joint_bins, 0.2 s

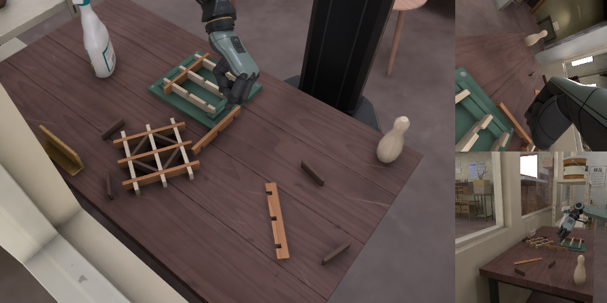R joints 22 9 93 43 -85 -112, 600 -60 80, 49 -7 -87, 14 99 0, 0, tips 27 53 96, 23 58 149, 8 52 90, -13 48 80. Torso joints 698. Base. Camera 1151 296 777, -50 -33 -80, -52 85 -2

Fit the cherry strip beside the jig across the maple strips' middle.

128 128 128 128 128 128 0 128 127 136 127 138 130 128 128 134 128 128 128 128 128 128 128
